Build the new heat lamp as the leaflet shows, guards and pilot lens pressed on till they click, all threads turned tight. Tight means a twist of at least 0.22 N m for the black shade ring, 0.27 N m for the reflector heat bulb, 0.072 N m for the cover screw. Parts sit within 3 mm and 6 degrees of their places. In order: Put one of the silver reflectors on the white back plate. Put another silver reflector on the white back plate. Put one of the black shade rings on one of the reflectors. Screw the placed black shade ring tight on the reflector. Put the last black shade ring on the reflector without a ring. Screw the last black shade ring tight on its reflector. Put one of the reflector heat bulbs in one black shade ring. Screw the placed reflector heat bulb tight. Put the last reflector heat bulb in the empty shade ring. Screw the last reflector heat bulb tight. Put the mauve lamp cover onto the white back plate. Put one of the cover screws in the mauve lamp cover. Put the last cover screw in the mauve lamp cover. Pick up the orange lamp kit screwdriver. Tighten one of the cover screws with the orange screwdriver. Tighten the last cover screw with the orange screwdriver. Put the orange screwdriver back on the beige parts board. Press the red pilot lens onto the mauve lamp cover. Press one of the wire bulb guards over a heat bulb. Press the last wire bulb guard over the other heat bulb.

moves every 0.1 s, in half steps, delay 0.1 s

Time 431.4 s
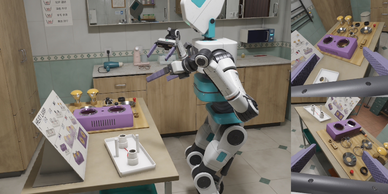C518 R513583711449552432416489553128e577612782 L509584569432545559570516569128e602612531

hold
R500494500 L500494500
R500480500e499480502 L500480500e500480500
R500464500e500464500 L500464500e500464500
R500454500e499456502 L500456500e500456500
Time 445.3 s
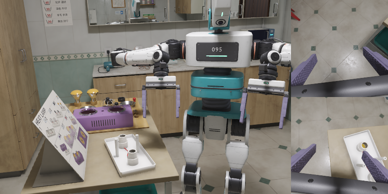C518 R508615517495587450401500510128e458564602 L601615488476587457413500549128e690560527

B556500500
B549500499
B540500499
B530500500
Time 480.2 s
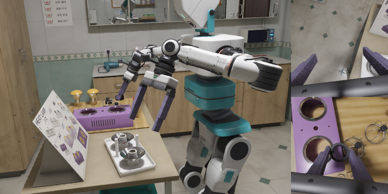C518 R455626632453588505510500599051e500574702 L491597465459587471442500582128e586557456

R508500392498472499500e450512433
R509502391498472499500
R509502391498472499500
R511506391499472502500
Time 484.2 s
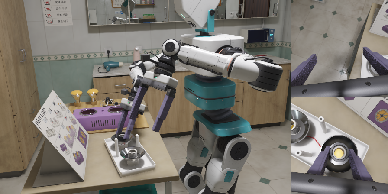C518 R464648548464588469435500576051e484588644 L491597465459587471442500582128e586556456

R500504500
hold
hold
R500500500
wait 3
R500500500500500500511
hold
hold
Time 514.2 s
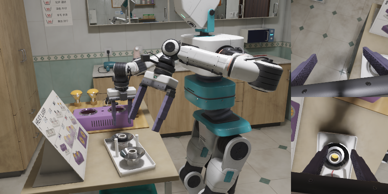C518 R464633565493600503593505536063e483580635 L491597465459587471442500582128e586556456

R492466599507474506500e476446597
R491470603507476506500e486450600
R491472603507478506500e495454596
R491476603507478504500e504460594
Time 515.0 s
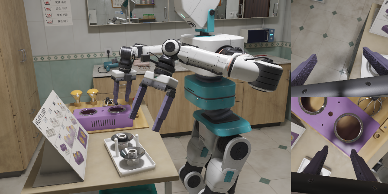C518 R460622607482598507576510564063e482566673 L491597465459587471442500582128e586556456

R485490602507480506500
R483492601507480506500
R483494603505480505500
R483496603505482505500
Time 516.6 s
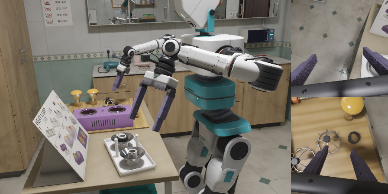C518 R441632699458591503516504599063e537558726 L491597465459587471442500582128e586556456

R471554569506474510500
R476548551506478508500
R483538533505484505500
R492522514
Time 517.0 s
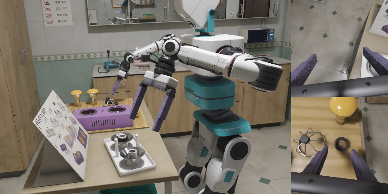C518 R436641710453588499500501600063e538558726 L491597465459587471442500582128e586556456

hold
hold
hold
R486518498
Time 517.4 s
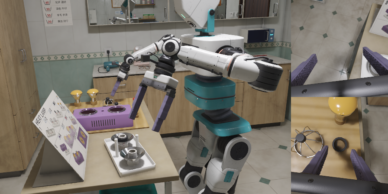C518 R435643711453588499499501600063e537559725 L491597465459587471442500582128e586556456

R474536497502498499500
R472546497
R474544497
R480536499
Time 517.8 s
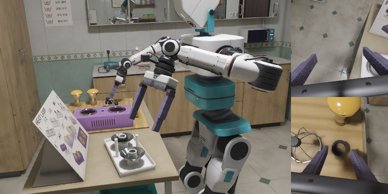C518 R429652711453588499498500600063e529563723 L491597465459587471442500582128e586556456

R485526500
R491518502
R494514500
R496508501
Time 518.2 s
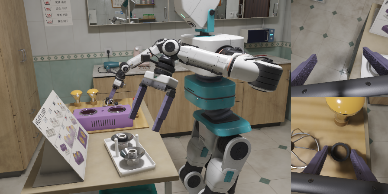C518 R427657711453588499498500600063e526565721 L491597465459587471442500582128e586556456

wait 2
R500500500500500500460
R500500500500500500460
R500500500500500500460
R500500500500500500460
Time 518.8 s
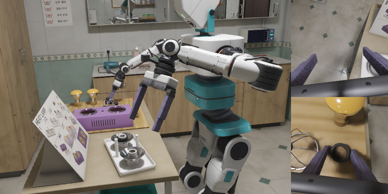C518 R427657711453588499498500600059e525565721 L491597465459587471442500582128e586556456

R500500500500500500490
R500500500500500500490
R500500500500500500490
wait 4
R500480500
R500458500
R498446506
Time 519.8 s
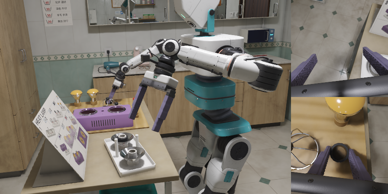C518 R427655711453588499498500600050e526565722 L491597465459587471442500582128e586556456

R494440507
R495432486
R495420464
R497422441
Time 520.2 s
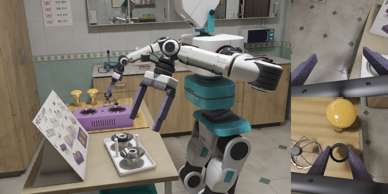C518 R426640709453588499498500600050e529561723 L491597465459587471442500582128e586556456

R499432425
R498440421
R494446424
R489458439
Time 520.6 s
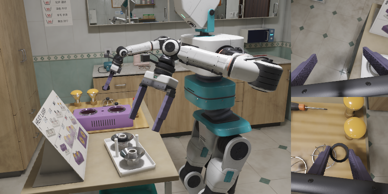C518 R426625693453588500498499600050e526561722 L491597465459587471442500582128e586556456

R488468460e474496489
R491482481
R497496495
hold
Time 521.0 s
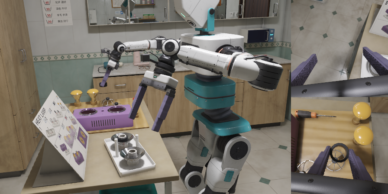C518 R424619686453588499498499600050e522561720 L491597465459587471442500582128e586556456

hold
B500500501
B500500509
B500500523
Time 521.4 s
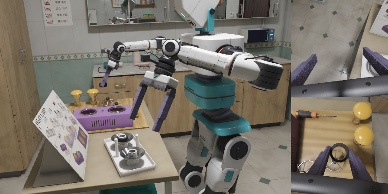C518 R423619685453588499497500600050e522561720 L492597465460587471442500582128e586556456

R499500498 L501500498 B500500539
R499498496 L503500497 B500500553
R499498496 L502500499499498502500 B500500562
B500500566
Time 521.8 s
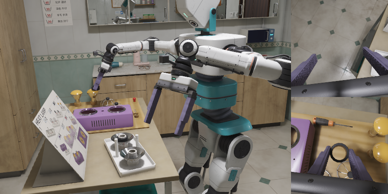C518 R413619663454588493484500599050e509561712 L510596454464587465432500573128e602556457

L500502500 B500500565
R500500500 B500500561
B500500552
R499500502 B500500539
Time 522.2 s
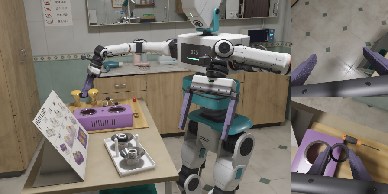C518 R402619624456588483464499593050e483561691 L542597441472586458417500556128e634556466

B500500523
R501500504 L498498501
R501500504 L496498501
hold
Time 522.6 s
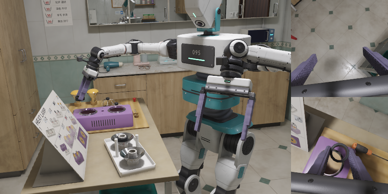C518 R401619617457588482460499592050e479561686 L548597440473586457415500553128e640556468

hold
R500500500
hold
hold
R512504478500498500500
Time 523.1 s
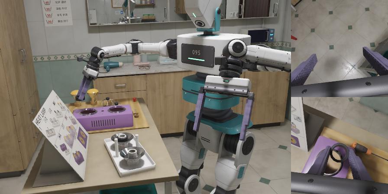C518 R401619618457588481460500592050e480561687 L548597440473586457415500553128e639556468

R526506455500494500500
R540508436500490500500
R549510424500488500500
R555510418500488500500
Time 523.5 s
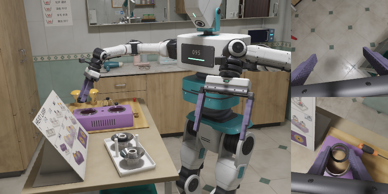C518 R407620609458588480456500590050e478562685 L548597440473586457415500553128e639556468

R558506416500488500500
R562506417501488498500
R563506420501488498500
R563504420498488499500e475510454
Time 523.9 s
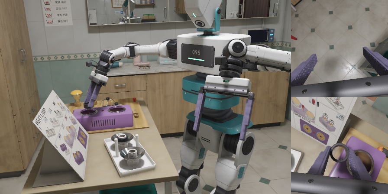C518 R421622588460589476447499585050e471566675 L548597440473586457415500553128e639556468

R565504420498486499500e476506452
R564502422500486500500
R566504423500488500500
R567504421500486500500
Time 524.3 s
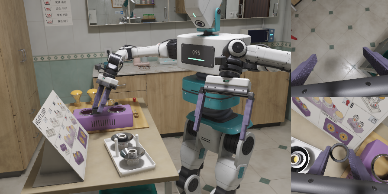C518 R436623571463588472439499579050e465568663 L548597440474586457415500553128e639556468

R566506423500486500500
R566506424498486499500
R568508423498486499500e487506424
R566508423500486500500e490506421
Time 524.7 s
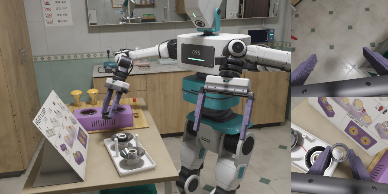C518 R449624556465588468432500573050e462571651 L548597440474586457415500553128e639556468

R564510422500484500500
R562516422498484499500
R561520419498484499500
R557526418500484500500
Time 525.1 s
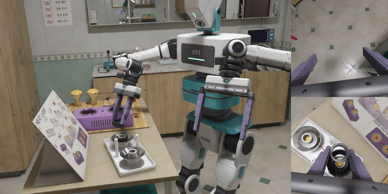C518 R463626538469588465424500565050e461574633 L548597440474586457415500553128e639555468

R551532418500482500500
R542538420498482499500
R532544426498482499500
R521540444498486499500
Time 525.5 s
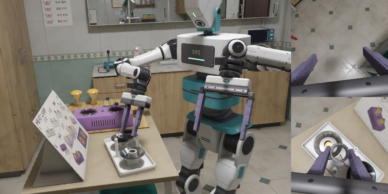C518 R475634520474589461416499555050e465578616 L548597440474586457415500553128e639556468

R510530461498490499500
R503516480
hold
R500500500
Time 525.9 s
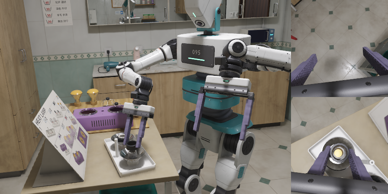C518 R478640511478588459412500548050e468581609 L548597440473586457415500553128e639556468

hold
hold
R500504500
R501508498499500502500e499496496
R501512498
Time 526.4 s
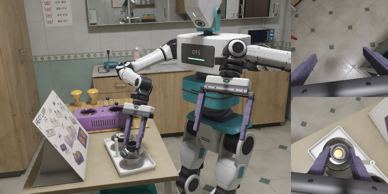C518 R478641511478588459412500548050e468582609 L548597440473586457415500553128e639556468

R501510498
R500510500
R500510500
R500510500
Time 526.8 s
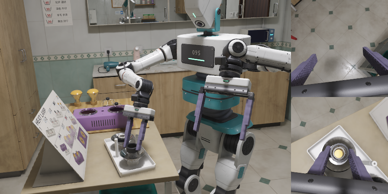C518 R478643510477588459412499548050e468582609 L548596440473586457415500553128e639556468

R501510498
R500508500
R500508500
R500510500
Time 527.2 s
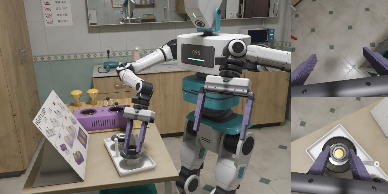C518 R478645510477588459412499548050e469583609 L548597440473586457415500553128e639556468

R500512500
R499510502
R500508500
R500504500
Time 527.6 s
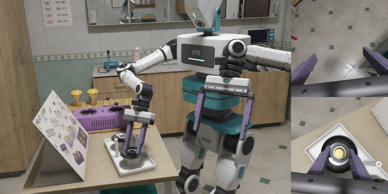C518 R478648510477588459412500548050e469584609 L548597440473586457415500553128e639556468

hold
hold
R500502500502500501513
hold
hold
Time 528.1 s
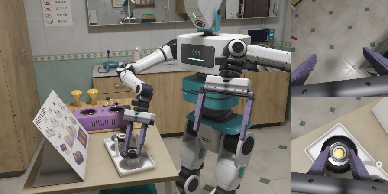C518 R478648510477588459412500548050e469584609 L548596440473586457415500553128e639556468

hold
hold
hold
R500500500504500499500
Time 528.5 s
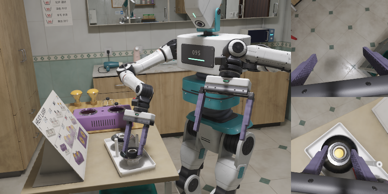C518 R478648510477588459412499548063e469584609 L548597440473586457415500553128e639556468

R499500502514500493500
R499500502525500486500
R502500501529500483500
R502498501529500483500
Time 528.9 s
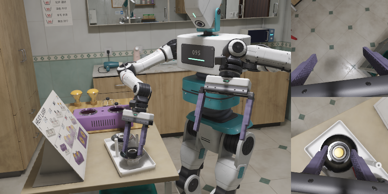C518 R478648511482593469412499548063e470582604 L548596440473586457415500553128e639556468

R501498502529500483500
R501498502529500485500
R501498502526500486500
R501496502520500489500
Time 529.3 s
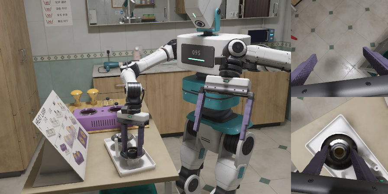C518 R478648511494599491412499548063e476578592 L548596440474586457415500553128e639556468

R501498502510500494500
hold
hold
hold
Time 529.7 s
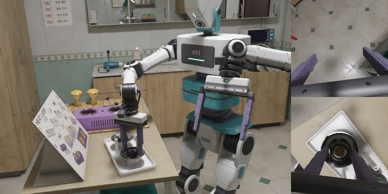C518 R478648511500600500412500548063e480576586 L548596440473586457415500553128e639556468

R499500498
R499498498500494500500
R501498498500456500500
R500498500500424500500
R500500500500446500500
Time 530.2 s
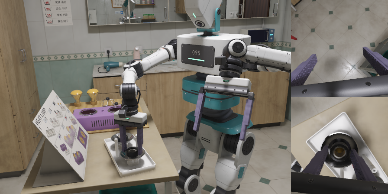C518 R478647511500600500404500527063e480575586 L548597440473586457415500553128e639556468

R500500500500482500500
hold
R500500500500500500460
R500500500500500500460
R500500500500500500460
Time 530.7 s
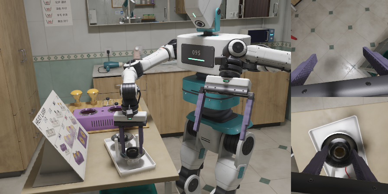C518 R478647511500600500401500510063e480575586 L548597440473586457415500553128e639556468

hold
hold
R500500500500500500490
R500500500500508500490
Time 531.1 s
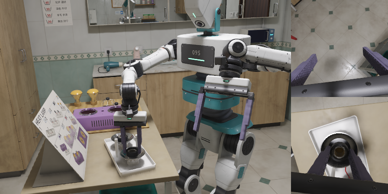C518 R478647511500600500401500510050e480575586 L548597440473586457415500553128e639556468

R500500500500546500490
R500500500498588499500
R500500500498606499500
R500500500500608500500
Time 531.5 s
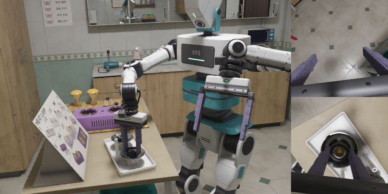C518 R478647511500600500415500553050e480576586 L548597440473586457415500553128e639556468

R500500500500608500500
R500500500498608499500
R500500500500608500500
R500500500500608500500
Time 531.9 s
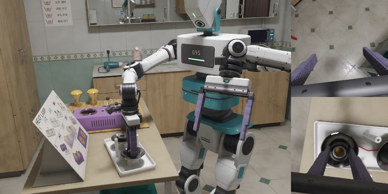C518 R478647511500600500492500600050e481578586 L548597440473586457415500553128e639556468

R501500498498608499500
R501500498500608500500
R501500498499608502500
R501500498498604501500
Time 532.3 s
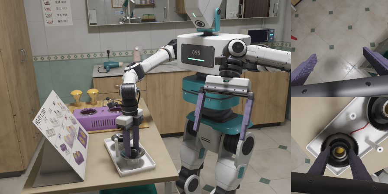C518 R478648511500600501568500573050e481579586 L548596440473586457415500553128e639556468

R501500498498588501500e504514501
R501500498498568501500
R501500498499538502500
hold
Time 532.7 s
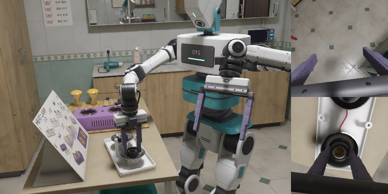C518 R478648511500600500595500531050e482581586 L548596440473586457415500553128e639556468

hold
R501500498498500501512
hold
hold
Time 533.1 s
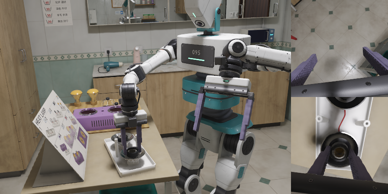C518 R478648511500600500596500529050e482582586 L548597440473586457415500553128e639556468

hold
hold
hold
R498500501502492501500
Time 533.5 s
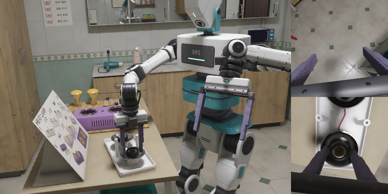C518 R478648511500600499596501529062e482582586 L548597440473586457415500553128e639556468

R498500499502454501500
R500500500500412500500
R500502500500396500500
R499500502500394500500
